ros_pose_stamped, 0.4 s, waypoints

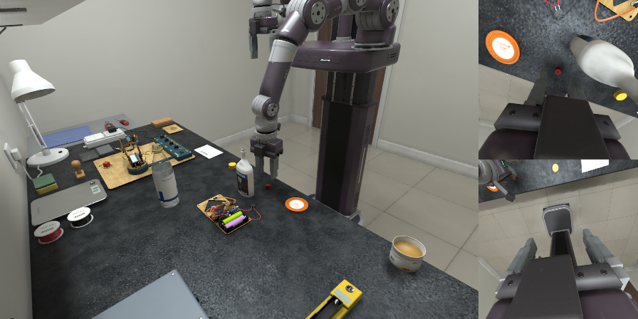R 347 -50 1161, 0 0 -100, 0 -100 0, 94. L 514 141 828, 0 0 -100, 23 -97 0, 44. Camera 1014 700 1286, -51 -72 -47, -79 60 -7
right_pose: {position: {x: 0.3465, y: -0.0496, z: 1.1606}, orientation: {x: 1.000, y: 0.000, z: -0.001, w: 0.000}}
right_gripper: {position: 0.0940}
left_pose: {position: {x: 0.5142, y: 0.1412, z: 0.8280}, orientation: {x: -0.993, y: -0.114, z: -0.001, w: 0.001}}
left_gripper: {position: 0.0436}

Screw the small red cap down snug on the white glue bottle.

right_pose: {position: {x: 0.3467, y: -0.0496, z: 1.1606}, orientation: {x: 1.000, y: 0.000, z: 0.000, w: 0.000}}
left_pose: {position: {x: 0.5090, y: 0.1395, z: 0.7805}, orientation: {x: -0.993, y: -0.115, z: -0.001, w: 0.001}}
